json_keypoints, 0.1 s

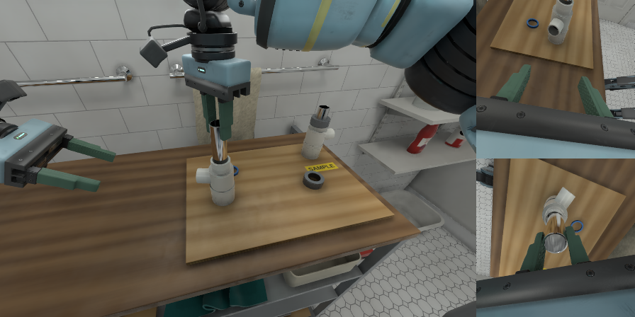R 533 -53 208, 0 1 -100, 85 52 1, 31. L 533 175 153, -1 -82 -57, -100 2 0, 73. Base. Camera 231 -20 371, 77 -18 -61, -23 -97 0
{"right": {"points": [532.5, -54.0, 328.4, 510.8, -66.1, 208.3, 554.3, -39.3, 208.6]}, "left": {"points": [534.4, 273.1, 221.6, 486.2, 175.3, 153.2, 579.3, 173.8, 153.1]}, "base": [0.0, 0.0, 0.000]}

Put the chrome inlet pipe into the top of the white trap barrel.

{"right": {"points": [531.7, -53.2, 326.9, 523.0, -57.8, 206.9, 540.2, -47.0, 207.0]}, "base": [0.1, 0.0, 0.000]}
